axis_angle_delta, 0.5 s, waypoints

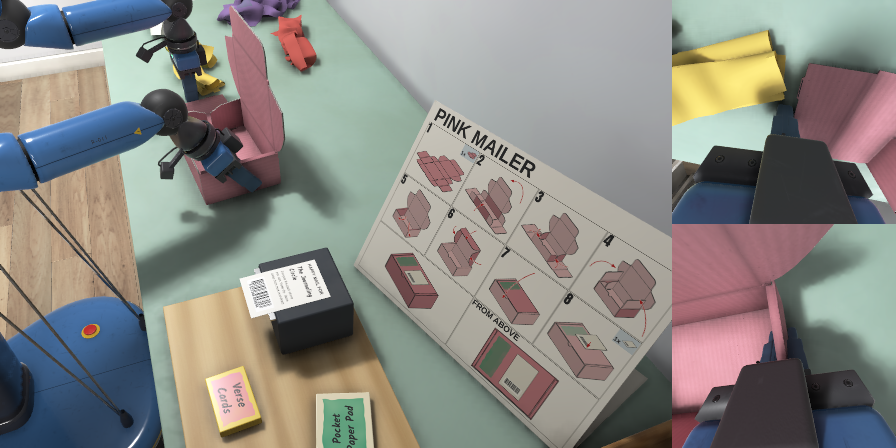R 525 -101 27, 57 4 -82, 7 -100 0, 13. L 476 281 12, 0 5 -100, 7 -100 -5, 0. Base. Camera 379 -968 713, 25 69 -68, 94 -35 0

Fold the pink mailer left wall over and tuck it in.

right position: 0.1 -0.1 -0.1; rotation: 0.42 -0.78 -0.47 0.3; gripper: 0.4
left position: 0.1 -1.1 1.2; rotation: -0.79 0.39 -0.47 0.5
base: 0.0 0.0 -0.1
